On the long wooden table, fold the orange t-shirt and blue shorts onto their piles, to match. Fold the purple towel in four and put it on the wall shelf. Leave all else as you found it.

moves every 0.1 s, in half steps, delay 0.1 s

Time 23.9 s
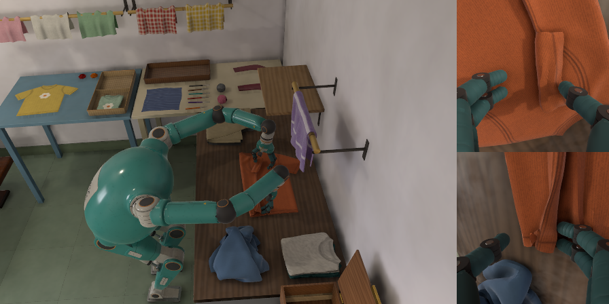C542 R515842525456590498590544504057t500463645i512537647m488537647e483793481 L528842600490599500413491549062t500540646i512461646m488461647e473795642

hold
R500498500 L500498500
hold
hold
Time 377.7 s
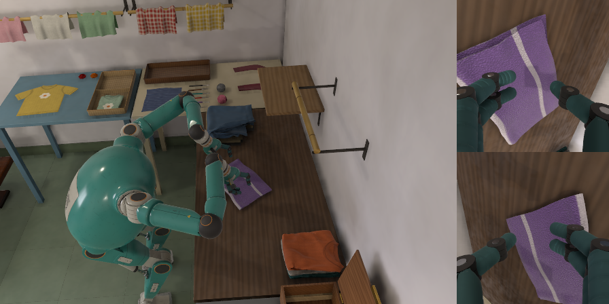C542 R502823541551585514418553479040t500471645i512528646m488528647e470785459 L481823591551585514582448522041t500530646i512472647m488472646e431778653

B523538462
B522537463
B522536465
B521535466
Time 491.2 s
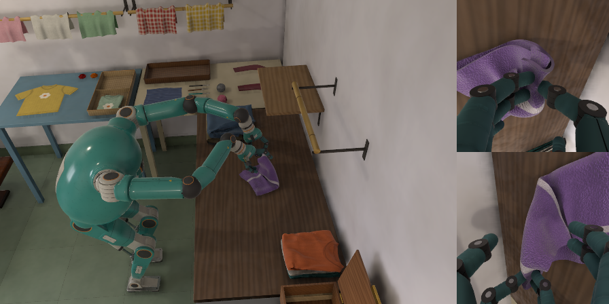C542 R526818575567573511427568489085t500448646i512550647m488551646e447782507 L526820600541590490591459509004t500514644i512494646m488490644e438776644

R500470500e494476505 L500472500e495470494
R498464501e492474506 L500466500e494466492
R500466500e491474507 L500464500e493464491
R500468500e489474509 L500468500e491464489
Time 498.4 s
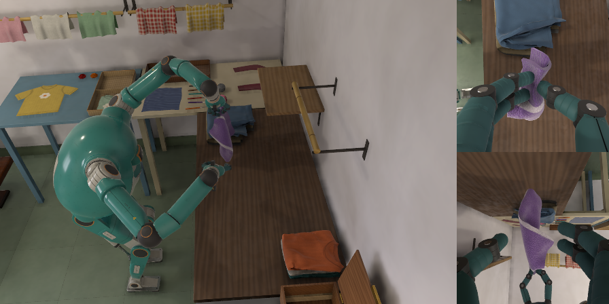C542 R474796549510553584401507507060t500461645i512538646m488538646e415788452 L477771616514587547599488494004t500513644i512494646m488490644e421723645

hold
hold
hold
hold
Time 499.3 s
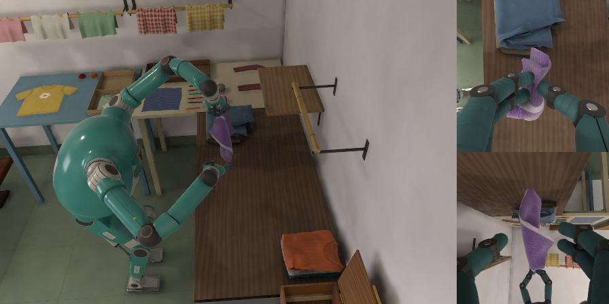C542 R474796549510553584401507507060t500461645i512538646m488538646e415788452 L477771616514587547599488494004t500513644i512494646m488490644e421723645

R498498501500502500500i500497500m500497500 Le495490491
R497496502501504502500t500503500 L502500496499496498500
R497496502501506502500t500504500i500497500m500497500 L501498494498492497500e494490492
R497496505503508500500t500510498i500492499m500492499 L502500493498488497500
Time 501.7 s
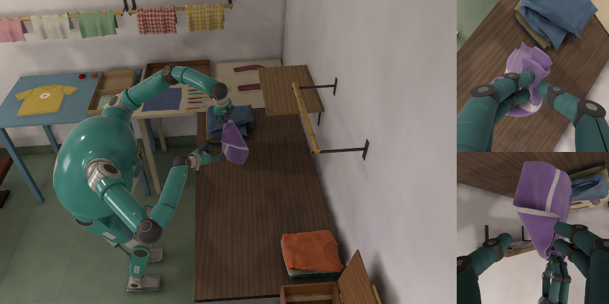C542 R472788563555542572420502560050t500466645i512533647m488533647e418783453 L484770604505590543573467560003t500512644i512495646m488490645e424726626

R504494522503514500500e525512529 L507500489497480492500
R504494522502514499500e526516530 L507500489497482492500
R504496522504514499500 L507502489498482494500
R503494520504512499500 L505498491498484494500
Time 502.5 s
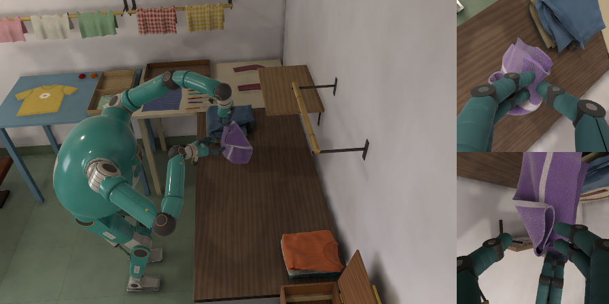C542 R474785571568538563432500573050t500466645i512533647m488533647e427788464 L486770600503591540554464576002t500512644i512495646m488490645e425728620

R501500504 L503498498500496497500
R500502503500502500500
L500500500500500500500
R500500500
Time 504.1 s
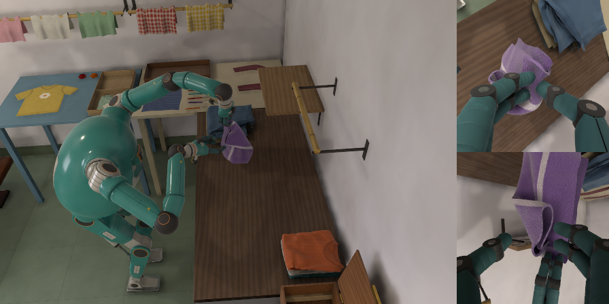C542 R475785572569537562434500575050t500466645i512533647m488533647e428789467 L487770600503592540552464578002t500512644i512495646m488490645e425729619

hold
hold
hold
hold
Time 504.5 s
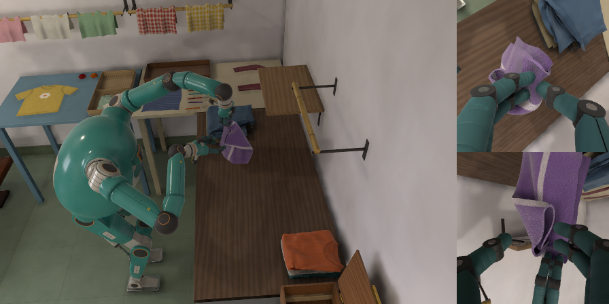C542 R475785572569537562434500575050t500466645i512533647m488533647e428789467 L487770600503592540552464578002t500512644i512495646m488490645e425729619

hold
hold
hold
hold
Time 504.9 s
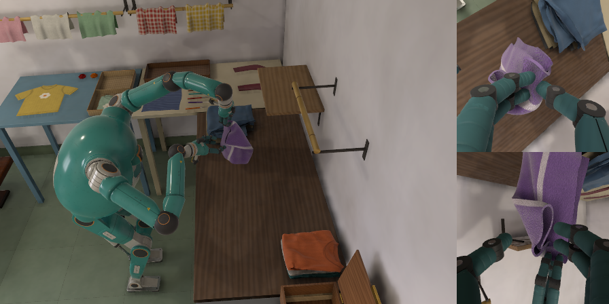C542 R475785572569537562434500575050t500466645i512533647m488533647e428789467 L487770600503592540552464578002t500512644i512495646m488490645e425729619

hold
hold
hold
hold
hold
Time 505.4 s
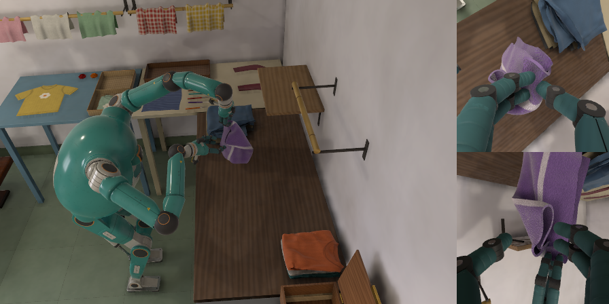C542 R475785572569537562434500575050t500466645i512533647m488533647e428789467 L487770600503592540552464578002t500512644i512495646m488490645e425729619

hold
R499500506500502500500t500501500i500499500
R499502511500504500500t500505499i500496499m500496499
R499504521502508499500t500503500i500496500m500496500
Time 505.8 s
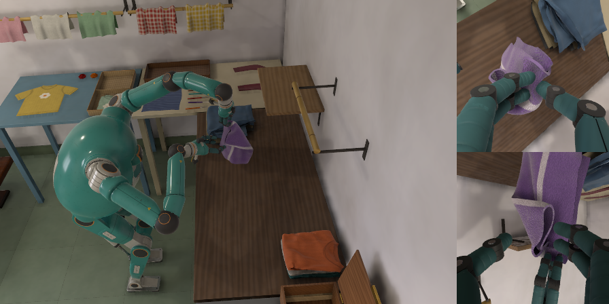C542 R475785573570537561435500576047t500467645i512532647m488532647e429789468 L487770600503592540552464578002t500512644i512495646m488490645e425729619

R498506530502512499500t500505499i500496499m500496499
R497510532502516499500t500511498i500492499m500491499
R499512531500518497500t500502500i500498500m500498500
R502510529500518497500t500497501i500502501m500501501
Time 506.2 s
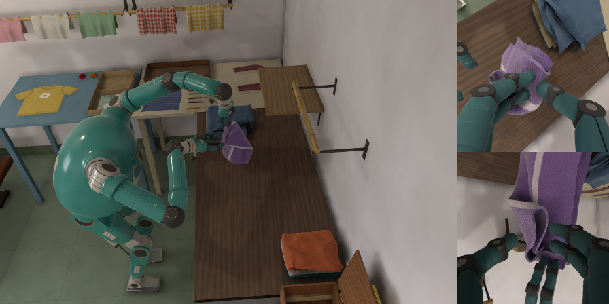C542 R475787579577536553443500582033t500476644i512525646m488525646e434793479 L487770600503591540552464578002t500512644i512495646m488490645e425729619

R504510525502516499500
R509510521502516499500
R515510519502516499500m500501500
R522510516500514500500
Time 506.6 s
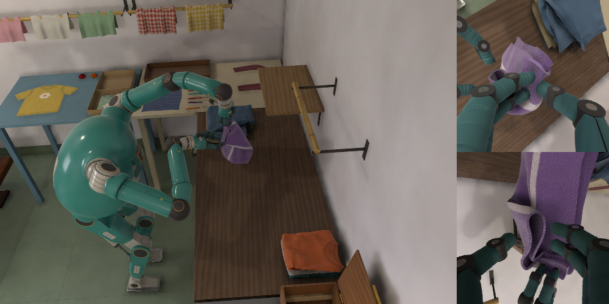C542 R477789584583534544454499589041t500471645i512529647m488528647e437796490 L487770600503591540552464578002t500512644i512495646m488490645e425729619

R530512512500514500500
R531510511
R529508508500504500500
R528508506
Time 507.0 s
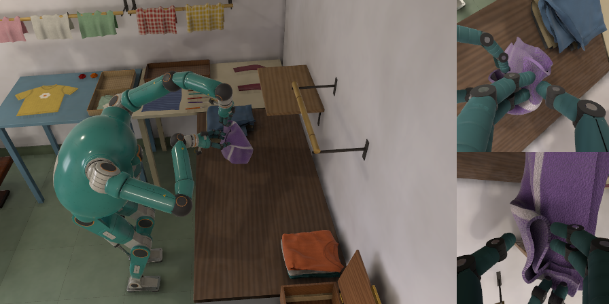C542 R484792586586534538460500592041t500470645i512529647m488529647e438797495 L487770600503592540552464578002t500512644i512495646m488490645e425729619

R525506506
R518504504
R510502503
hold
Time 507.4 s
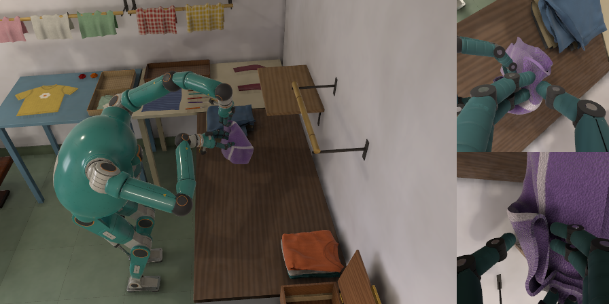C542 R488793587586535538460499592041t500470645i512529647m488529647e438797495 L487770600503592540552464578002t500512644i512495646m488490645e425729619

hold
R500500500
hold
hold
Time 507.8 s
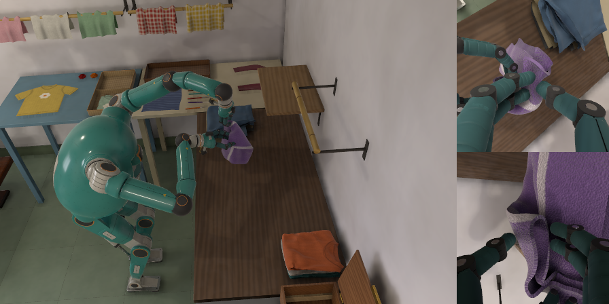C542 R488793587586534538460499592041t500470645i512529647m488529647e438797495 L487770600503592540552464578002t500512644i512495646m488490645e425729619

hold
hold
hold
hold
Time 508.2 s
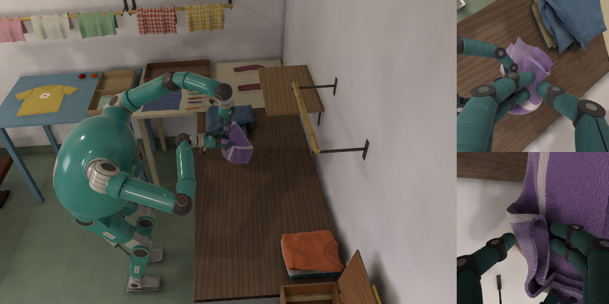C542 R488793587586534538460499592041t500470645i512529647m488529647e438797495 L487770600503592540552464578002t500512644i512495646m488490645e425729619

hold
hold
R501500502t500504500i500495500m500495500
R503502500
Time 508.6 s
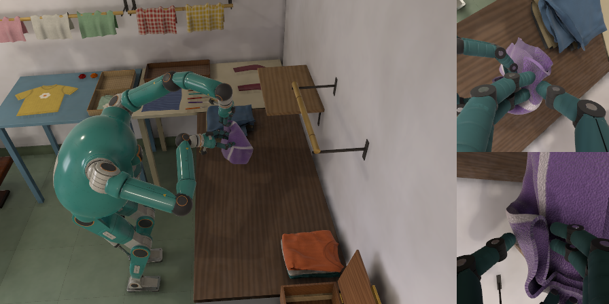C542 R488793587586534538460499592039t500471645i512528647m488528647e438797495 L487770600503592540552464578002t500512644i512495646m488490645e425729619

R504502502t500505500i500495500m500495500
Rt500504500i500495500m500495500
R504500502t500504500i500495500m500495500
Rt500504500i500495500m500495500
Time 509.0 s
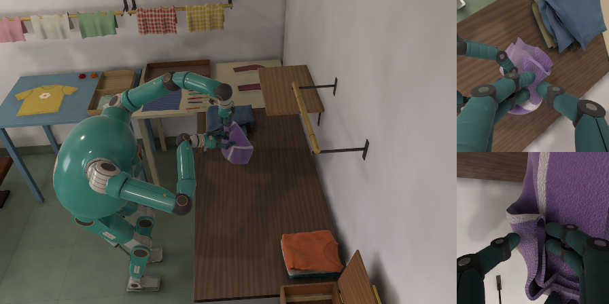C542 R489793587586534538460499592027t500477645i512521647m488521647e438797495 L487770600503592540552464578002t500512644i512495646m488490645e425729619

Rt500504500i500495500m500495500
Rt500504500i500495500m500495500
Rt500504500i500495500m500494500
Rt500504500i500495500m500494500
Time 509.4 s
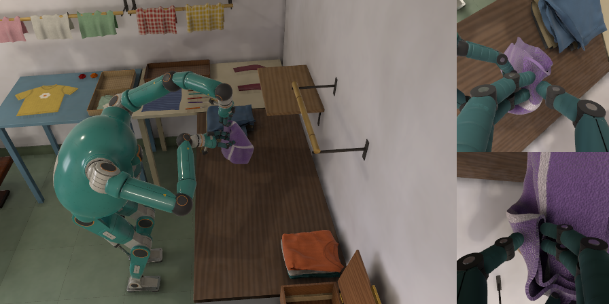C542 R489793587586534538460499592016t500482645i512516647m488515647e438797495 L487770600503592540552464578002t500512644i512495646m488490645e425729619

Rt500504500i500495500m500494500
Rt500504501i500495500m500494500
Rt500504501i500494500m500494500
Rt500505500i500494500m500494500
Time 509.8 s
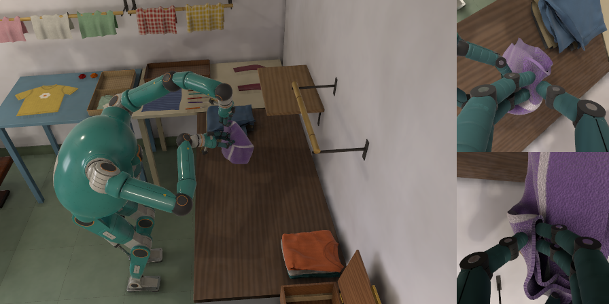C542 R489793587586534538460499592005t500486646i512510647m488509647e438797495 L487770600503592540552464578002t500512644i512495646m488490645e425729619

Rt500506500i500494500m500494500
Rt500507499i500494499m500493499
Rt500505499i500493499
Rt500508497i500494497m500493497
Rt500515494i500488495m500488495
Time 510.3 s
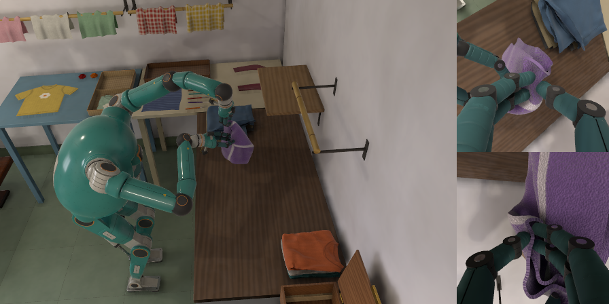C542 R489793587586534538460499592000t500488647i512506648m488505648e438797495 L487770600503592540552464578002t500512644i512495646m488490645e425729619

Rt500521490i500484492m500484492
Rt500521489i500483492m500483491
Rt500521489
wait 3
R499500498497498500500 L498498501500502500500
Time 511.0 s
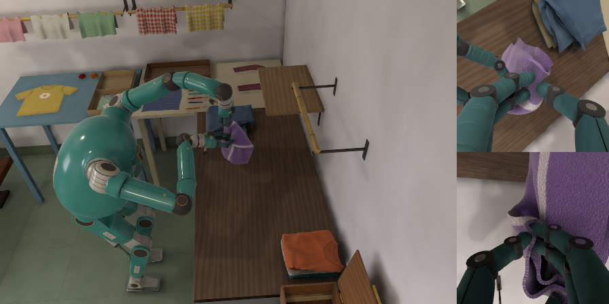C542 R489793587586534538460500592000t500490646i512506648m488505648e438797495 L487770600503592540552464578002t500512644i512495646m488490645e425729619

R499498496496496501500 L498498501500504500500
R501494494494496502500 L500498503499506498500
R499492493492494503500 L498500504499510498500
R500492490491492505500 L497500505499512498500
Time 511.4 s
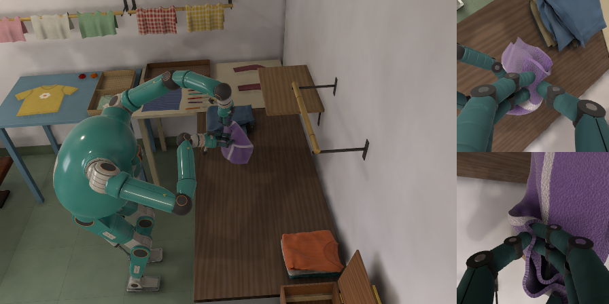C542 R489792586584537539457503590000t500490646i512506648m488505648e438795494 L486770600506592540555464575002t500512644i512495646m488490645e425727622

R499490488490492503500 L498498507496514498500
R499486488488490504500 L499498506496518498500
R500484487487488505500 L498498507498520497500m500508497
R499484486484486505500 L496498508498522497500
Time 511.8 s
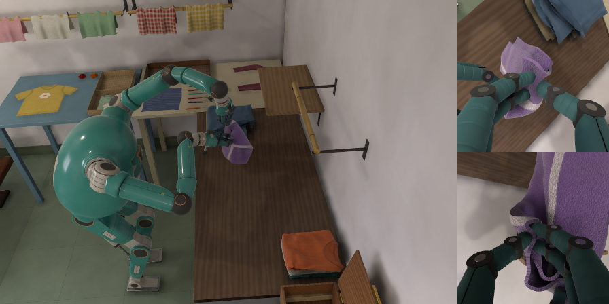C542 R488790584580543541451508587000t500490646i512506648m488505648e439791491 L486770601511592537563465569002t500512644i512495646m488490645e424725627

R499484486482486506500 L498496507496522498500
R499484486482486506500 L498496507496522498500
R497482487482486506500 L497498505498522497500i500513494e488486530
R497484487482488506500 L497498505498522497500
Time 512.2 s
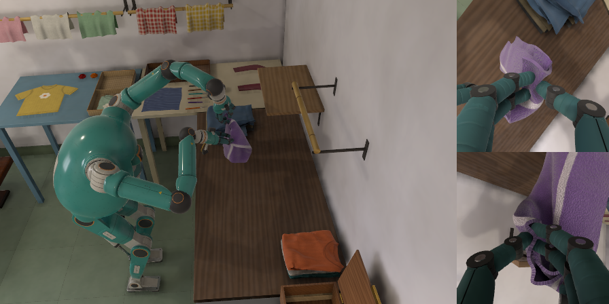C542 R488786581573553543440518578000t500491646i512506648m488505648e439782486 L486770603520593532574464558002t500512644i512495646m488491645e421722636

R497482490482488504500 L497498505497520500500m500508497
R498482491482488504500 L498498507497518500500
R497484490480488503500 L498498507498516497500
R497484490480488503500 L497498505498516497500
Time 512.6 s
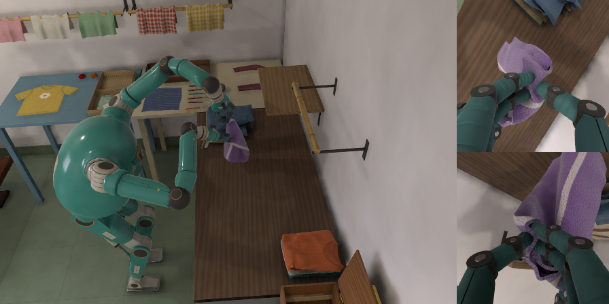C542 R487782578567561542433526570000t500491646i512505647m488505648e439775486 L485769604525593527581464547002t500512644i512495646m488491645e420721642

R497482490481488502500 L498498504499514498500
R497482490481488502500 L498500504499514498500
R498482491480488500500 L498500504498516497500
R497482492480488500500 L497498505498516497500
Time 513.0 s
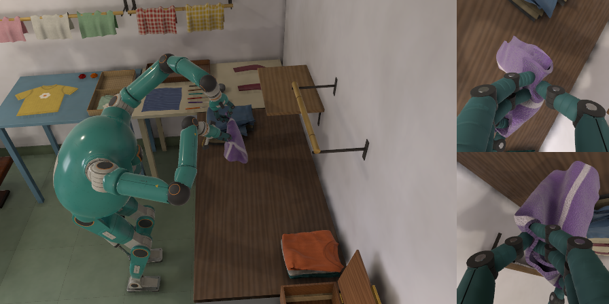C542 R486779576563568539427535559000t500491645i512505647m488505648e440768486 L485769605530593523585463538002t500512644i512495646m488491645e418721647

R495484494478488502500 L497498505499514498500
R496482495480488503500 L498498504499516498500
R498484494481488502500 L498498504499516498500
R498484494481488502500 L498498504498514497500
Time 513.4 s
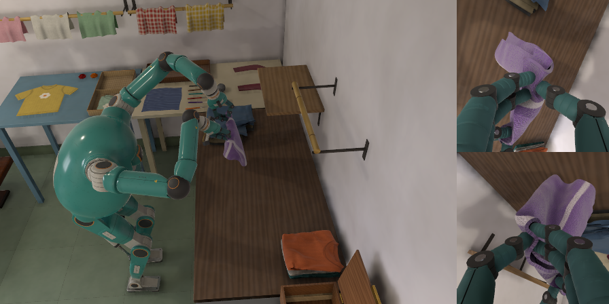C542 R485775575558574534421541546000t500492645i512505647m488505648e440762488 L484769606534592518588462529002t500512644i512495646m488491645e417721651

R496484495480488503500 L497498502498514497500
R498482497480490503500 L498498504499512498500
R499484496480490503500 L500500503499510498500
R499484496480490503500 L500500503499510498500t500487494
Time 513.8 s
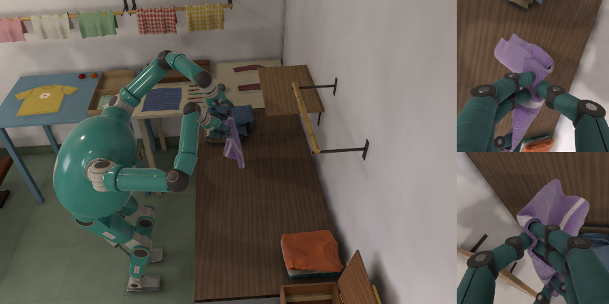C542 R484772574554580527417545532000t500492645i512504647m488504647e440757492 L484769606537592514590461521002t500512644i512495646m488491645e416721655

R498484497480490503500 L498500504499510498500
R499484498480490503500 L498500504498508497500
R499484498481488505500 L498500501496508498500
R499484498481488505500 L498498501497510500500
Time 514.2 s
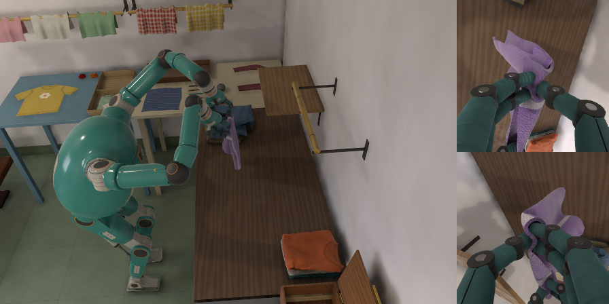C542 R484768573549585519413546518000t500492645i512504647m488504647e440751497 L484769607539592509590460516002t500512644i512495646m488491645e415722658

R498486497480490503500 L498498501499510498500t500487494
R499486498480490503500 L498498501499508498500
R499486498482490504500 L498500504499508498500
R499488498484492502500 L500500503499508498500
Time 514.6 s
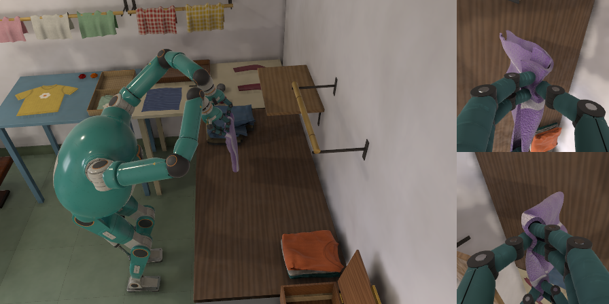C542 R483765572545589511411545505000t500492645i512504647m488504647e440747502 L483768607540591506591459510001t500511644i512495646m488491645e414722661

R499490498485494504500e494476518 L500500503499506498500
R500490500487494503500e493470513 L500500503499504498500e493496508
R500492500490496500500e492474509 L498498501499504498500
R499492498493496501500e492478503 L498496501499504498500
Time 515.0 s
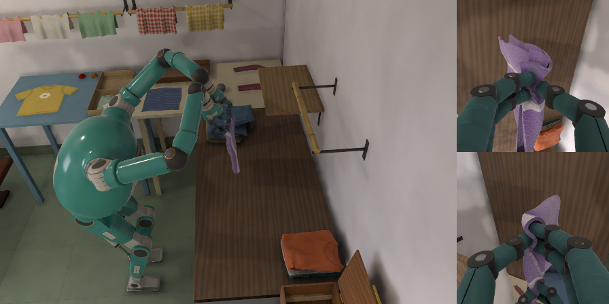C542 R483763573543590504410543497000t500492645i512504647m488504647e439741506 L483768607542591503591458507001t500511644i512495646m488491645e413722662

hold
R502496499497498500500
hold
hold
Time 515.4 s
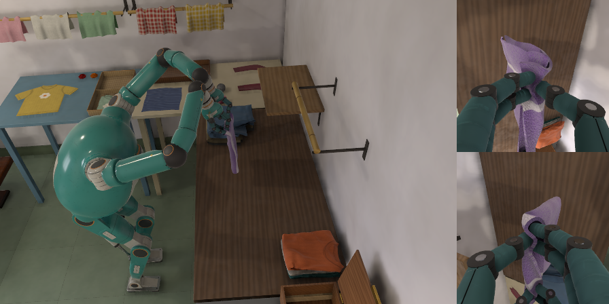C542 R483763572543590503410543494000t500492645i512504647m488504647e438740506 L483768607542591502591458506001t500511644i512495646m488491645e413722663

hold
L501500502
R500498500
hold
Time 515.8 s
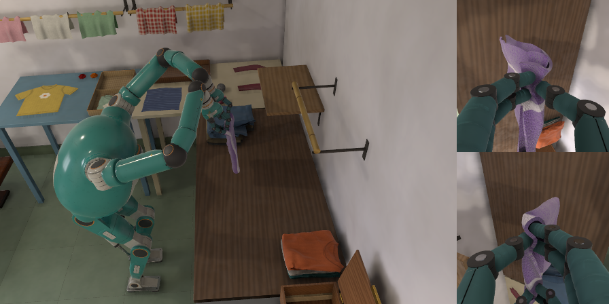C542 R483763572543590503410543494000t500492645i512504647m488504647e438740506 L483768607542591502591458506001t500511644i512495646m488491645e413722663

hold
hold
hold
hold
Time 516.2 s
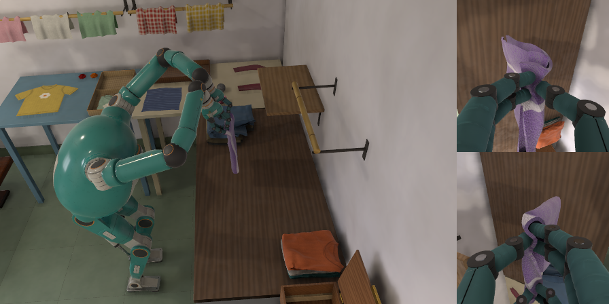C542 R483763572543590503410543494000t500492645i512504647m488504647e438740506 L483768607542591502591458506001t500511644i512495646m488491645e413722663

hold
R496496498 L496496501502500499500
R488492497500500497500e493484491 L487492500502500496500
R478484497501500492500e486472483 L479486499501500492500
R469478496501502489500e486474478 L469482499500500490500
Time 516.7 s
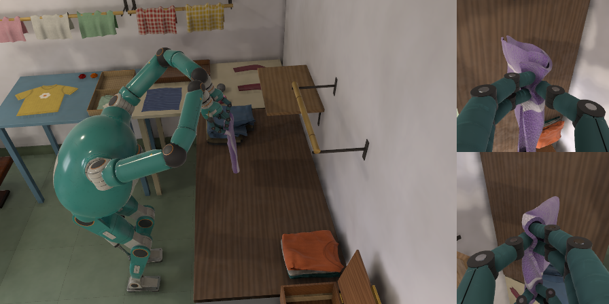C542 R482762572543590503410543494000t500492645i512504647m488504647e437738506 L482768607543590503590457506001t500511644i512495646m488491645e412722663

R464474496501500489500 L463476498501500489500
R462474497501500489500 L462478497501500489500
R462474497501500489500e485472487 L462478497501500489500
R462472497501500489500e478462484 L462476497500500487500e481492515
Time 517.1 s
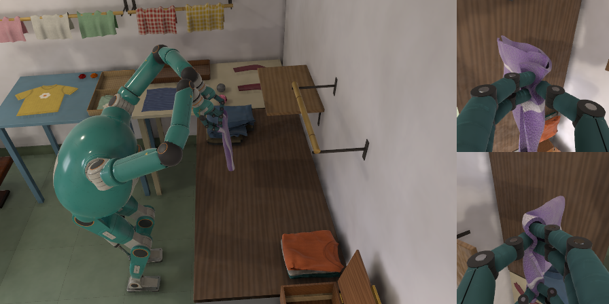C542 R474757572552585503415552494000t500492645i512504647m488504647e434732501 L474763606551586503586449505001t500512644i512495646m488492644e406719668

R462472497501500489500e479468486 L462476497500500487500e487500515
R462474497501500489500e484476490 L462478497501500489500e488500514
R463474498500500487500e487478493 L462476497501500489500e489498511
R463474498500500487500e479470493 L462476497501500489500e493500511
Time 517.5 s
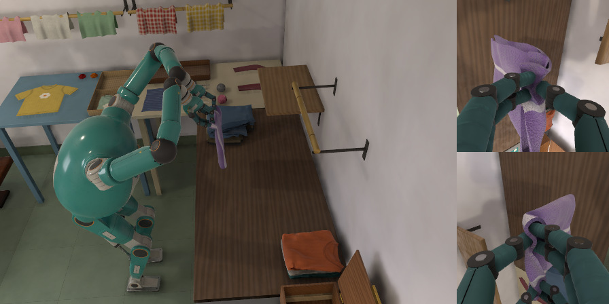C542 R466751571559580504420560495000t500492645i512504647m488504647e430726499 L466757605559581503581441505001t500512644i512495646m488492644e403718671

R465476497500500490500e474466490 L464480496501500489500e493500508
R468476497501500492500e477470493 L466482496501500489500e495500507
R476484498501500492500 L475486497501500492500t500486494e498504504
R484490500 L486492498e502506503
